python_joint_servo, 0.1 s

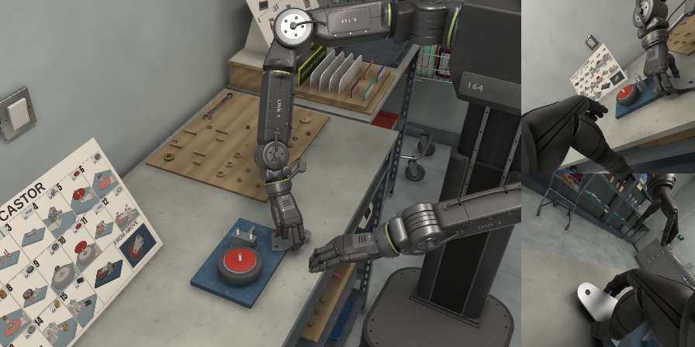R joints 87 62 -136 86 -22 18 91, 472 -333 21, 0 0 -100, 60 80 0, 44, tips 13 10 104, 20 66 105, 5 69 105, -8 34 52, -17 33 47. L joints 74 1 -102 55 103 -18 -23, 589 -168 116, 12 -27 -96, -41 87 -29, 81, tips 13 10 103, 18 -89 104, 3 -90 105, -11 -90 102, -24 -88 86. Torso joints 836. Base. Camera 1316 101 938, -68 -41 -61, -52 85 0
right.servo_j([1.523, 1.074, -2.379, 1.508, -0.381, 0.322, 1.591])
right.gripper.move(0.044)
right.move_thumb(0.013, 0.010, 0.104)
right.move_index(0.020, 0.066, 0.105)
right.move_middle(0.005, 0.069, 0.105)
right.move_ring(-0.008, 0.034, 0.052)
right.move_little(-0.017, 0.033, 0.047)
left.servo_j([1.290, 0.013, -1.776, 0.967, 1.790, -0.320, -0.403])
left.gripper.move(0.081)
left.move_thumb(0.013, 0.010, 0.103)
left.move_index(0.018, -0.089, 0.104)
left.move_middle(0.003, -0.090, 0.105)
left.move_ring(-0.011, -0.090, 0.102)
left.move_little(-0.024, -0.088, 0.086)
torso.move(0.836)
base.move(0.000, 0.000, 0.000)

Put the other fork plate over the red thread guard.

right.servo_j([1.548, 1.078, -2.396, 1.521, -0.390, 0.322, 1.605])
right.gripper.move(0.030)
right.move_thumb(0.013, 0.019, 0.104)
right.move_index(0.020, 0.062, 0.104)
right.move_middle(0.005, 0.064, 0.104)
right.move_ring(-0.008, 0.034, 0.051)
right.move_little(-0.017, 0.033, 0.045)
